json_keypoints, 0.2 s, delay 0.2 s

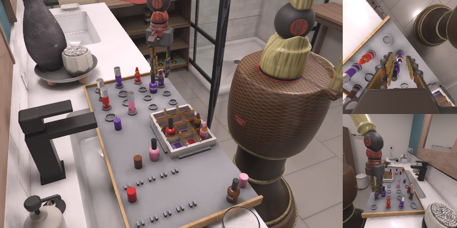R 410 -268 85, 0 0 -100, -69 72 0, 34. Base. Camera 874 585 648, -40 -67 -63, -86 52 0
{"arm": {"points": [410.2, -267.9, 205.3, 428.7, -287.6, 85.3, 391.0, -248.6, 85.4]}, "base": [0.0, 0.0, 0.000]}

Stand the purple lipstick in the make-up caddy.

{"arm": {"points": [409.2, -267.5, 191.2, 428.0, -287.5, 71.3, 390.4, -248.4, 71.2]}, "base": [0.0, 0.1, 0.000]}
